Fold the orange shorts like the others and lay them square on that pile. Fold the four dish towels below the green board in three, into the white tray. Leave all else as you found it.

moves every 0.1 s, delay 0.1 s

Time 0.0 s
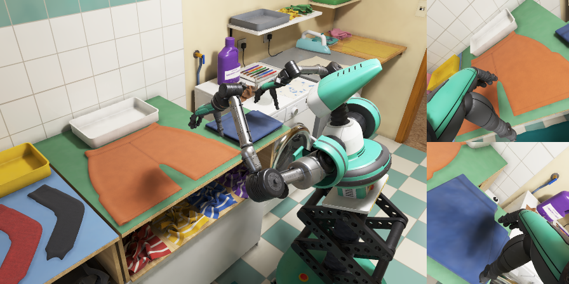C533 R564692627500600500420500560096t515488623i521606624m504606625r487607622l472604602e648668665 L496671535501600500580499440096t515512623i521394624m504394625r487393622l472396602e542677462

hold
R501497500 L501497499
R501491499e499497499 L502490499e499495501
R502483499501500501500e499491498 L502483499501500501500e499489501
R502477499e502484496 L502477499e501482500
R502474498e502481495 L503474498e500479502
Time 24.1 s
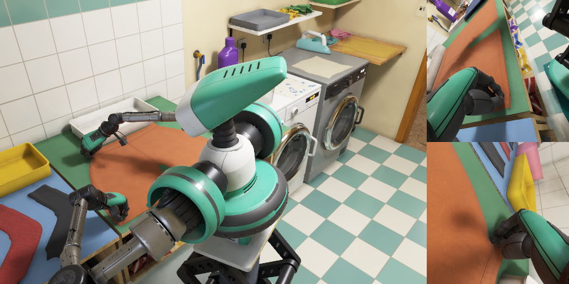C533 R366721559467590529425494434000t513557617i521551624m502551624r488548622l472550609e480665547 L419722467496600504451502413000t516446621i522440625m504457623r488452622l472450609e426672365

Lt505467477
Rr500499500l500499500 Lt506472480i497522490m501506497
Ri498481490
R500501501t507519487i498482491r500501500l500501500 Lt507474482i499522490m500503498l500499500
R500498501t505502498i499496497m502502499r499510501l497510502 L500498500t503503500i496500499m499490503r499490502l497490502
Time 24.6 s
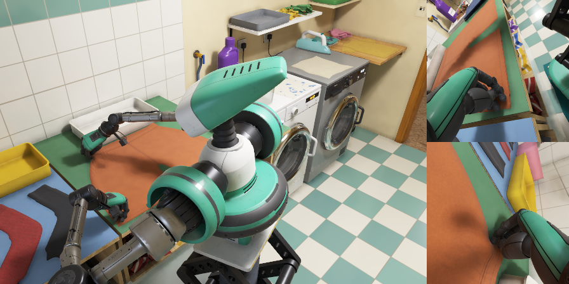C533 R366721559467590529425494434000t513558616i521550624m502550624r488547622l472549609e480665547 L419722467496600504451502413000t515424609i523454619m505463620r488452622l473451609e426672365

R500496500t502471508i501520503m500521503r498529502l496524503 L500495500t499543515i499477506m497466507r499472502l497474503
R500492500t501453508i500532502m500531502r500536500l500530501 L500492500t496566516i501465506m499455508r500464500l499470501
R501490500t501453509i501528502m500528502l503526498 L501492500t500564517m499454506l501474498
R501491500t501466503i499522500m502517500r502513498l504515498 L501493500t497560517i501468505m498460507l501485498
R500493500i499510499m502510499r501506499l502510498 L500494500t502543505i499479500m501481500r500494499l502490498
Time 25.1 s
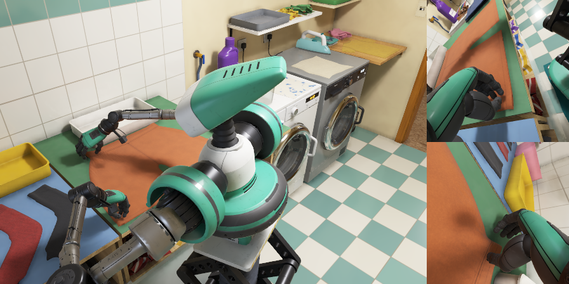C533 R367718559467590529425494434053t514513625i522581626m503581626r487584622l472584610e481663549 L419719467496600504451502413043t513478625i522421626m503419626r487416623l471416610e425671364

R500495500m501506499 L500495500m501494499r500497499
R500498501499500499500 L501497501500501500500
R501499501 L501498501500502500500
R501499501499500499500 L501499501499503499500
R502499503499500498500 L502499502
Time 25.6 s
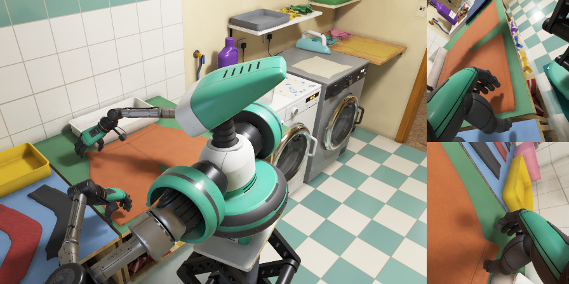C533 R367716560469591528425494434065t515507625i521587625m504587625r488587622l473589609e480663548 L419717467497600504449502414065t514493624i521414625m504413625r487413622l472411609e425671365

R502499503 L502499503500502500500
R503499503499500499500 L503500503500503500500
R504499504499500498500 L503500503500503500500
R504500505 L504499504500503500500
R504500505500500499500 L504499504
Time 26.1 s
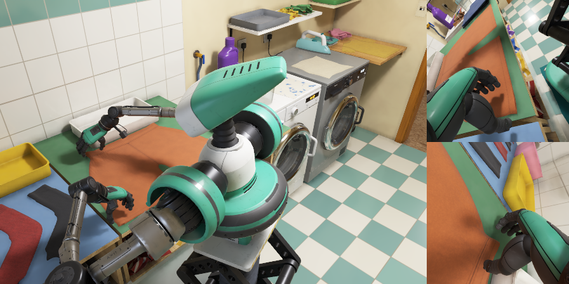C533 R369716561471592526425495434065t515507625i521587625m504587625r488587622l473589609e479662548 L421717469497600504444502417065t514493624i521414625m504413625r487413622l472411609e424673368

R505500505499500498500 L504499504499502500500
R505499505 L504499505499503499500
R505499506499500499500 L504500506500503499500
R506499507499500499500 L504500506500502500500
R506499506499500498500 L505499505500502500500
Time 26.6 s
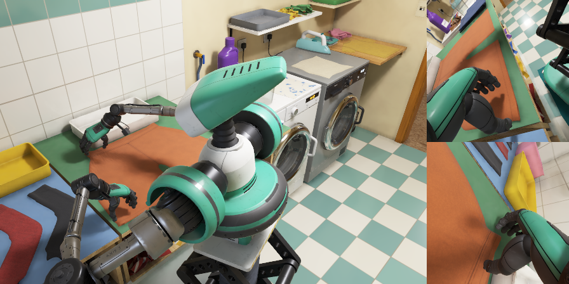C533 R371716565474593525425496434065t515507625i521587625m504587625r488587622l473589609e481662549 L423717472498600503441501419065t514493624i521414625m504413625r487413622l472411609e422674371

R505500505 L505499504500502500500
R504500504 L503500504
R504500503500499499500 L502500503500501500500
hold
R500499500
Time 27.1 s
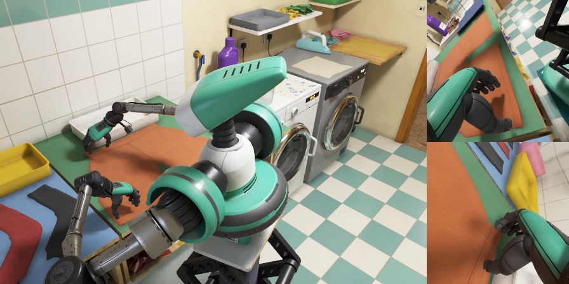C533 R373716567475594524425497434065t515507625i521587625m504587625r488587622l473589609e481662550 L424717473499600503439501421065t514493624i521414625m504413625r487413622l472411609e421675373

hold
hold
R501503501500501500500 L501503500
R501506503 L501507501
R501508504499500500500 L501508501
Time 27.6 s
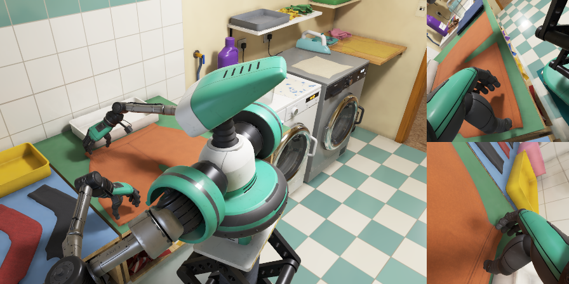C533 R374717567476594524425498434065t515507625i521587625m504587625r488587622l473589609e481662549 L425718474499600503439501421065t514493624i521414625m504413625r487413622l472411609e422676373

R501507503 L500507500
R501505501 L500504499
hold
hold
hold
L500500500
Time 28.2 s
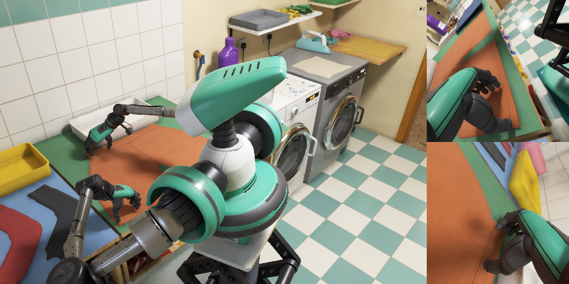C533 R374719568476594523425497434065t515507625i521587625m504587625r488587622l473589609e480663548 L425720473499600503439501421065t514493624i521414625m504413625r487413622l472411609e422676373

R500501500 L500501500
R500502500 L500502500
R500503500 L500503500
R500503500 L500503500
R501503500 L501502500
R501502500 L501502500
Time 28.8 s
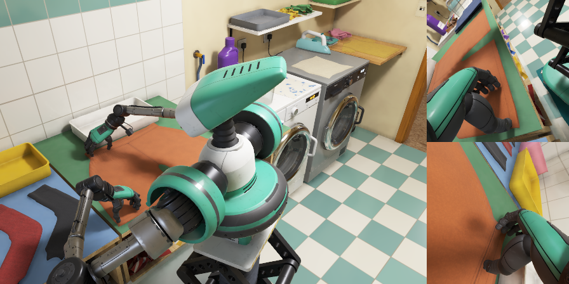C533 R374721568476594523425497434065t515507625i521587625m504587625r488587622l473589609e480664548 L425722473499600503439501421065t514493624i521414625m504413625r487413622l472411609e422677373

R501503500 L500503500
R500503500 L500503500
L500502500
Ri501500500 L500503500
R500503500t501500500 Lt501499501i500499501
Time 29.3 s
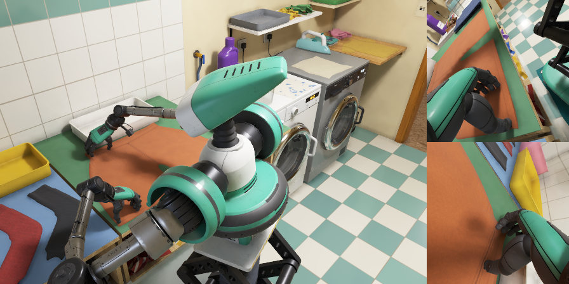C533 R374721568475594524425497434065t514507624i521587625m504587625r488587622l473589609e479664547 L425722473498600503439501421065t514494624i521414625m504413625r487413622l472411609e422677373

hold
R500503501500500500500t502500500 L499502500
R500504501
Ri501500501 Li499499500
Lt501495500i499501500m500502500r500504500l500504500
Lt501486499i500506500m500504500r500505500l500505500
Lt502477498i500511500m500506500
R500504500 Lt501480498i500511499m500506500r500504500l500503500
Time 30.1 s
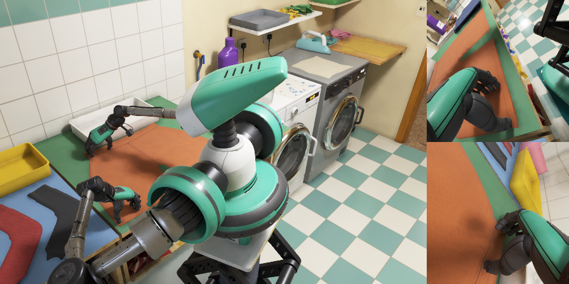C533 R374721568475594524425497434065t515507624i521587626m504587625r488587622l473589609e479664547 L425722473498600503439501421057t515487624i521415626m504415625r487416622l472415609e422677374

Lt501489499i500509499m500507500r500507500l500506500
Rt502501500i500500499 Lt500496499i500510499m500508500r500510500l500510500
Lt500499500m500507500r500510500l500509500
Lt500501500m500505500r500507500l500507500
Rt503501500 Lt499503501m500503500r500505500l500505500
